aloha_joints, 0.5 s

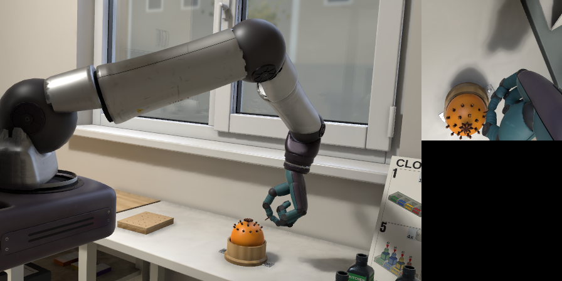R joints 50 70 54 69 133 -71 -110, 574 -150 104, -30 66 -69, 24 -64 -73, 0, tips 18 38 107, 20 53 109, 7 44 64, -10 42 58, -22 41 52. Torso joints 694. Base. Camera -366 -612 410, 82 56 -12, 56 -82 5
[0.871, 1.226, 0.950, 1.209, 2.319, -1.248, -1.914, 0.00, 0.018, 0.038, 0.107, 0.020, 0.053, 0.109, 0.007, 0.044, 0.064, -0.010, 0.042, 0.058, -0.022, 0.041, 0.052, 0.694, 0.000, 0.000, 0.000]

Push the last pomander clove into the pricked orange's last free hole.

[0.888, 1.272, 0.946, 1.195, 2.334, -1.232, -1.902, 0.00, 0.018, 0.043, 0.105, 0.020, 0.048, 0.106, 0.007, 0.045, 0.064, -0.010, 0.041, 0.058, -0.021, 0.040, 0.053, 0.694, 0.000, 0.000, 0.000]
